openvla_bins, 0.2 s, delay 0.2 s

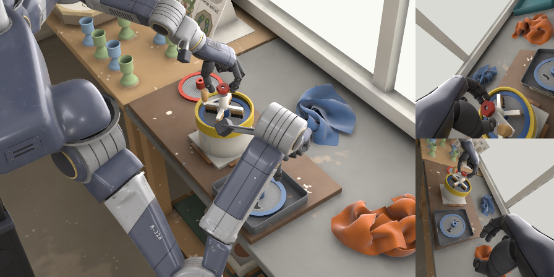R 141 51 1305, 6 71 70, 22 -69 69, 39, tips 15 20 124, 24 74 125, 7 74 125, -10 40 66, -21 39 60. L 35 -126 1633, 6 72 69, -99 11 -3, 35, tips 15 -22 125, 24 -72 125, 6 -71 126, -10 -40 66, -22 -39 59. Base. Camera 1253, -6 -72 -70

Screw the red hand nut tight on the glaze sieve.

128 128 128 128 128 128 105 128 128 128 128 128 128 128 128 128 128 128 128 128 128 128 128 129 128 122 67 68 92 128 128 128 128 128 128 128 128 128 128 128 128 128 128 128 128 128 128
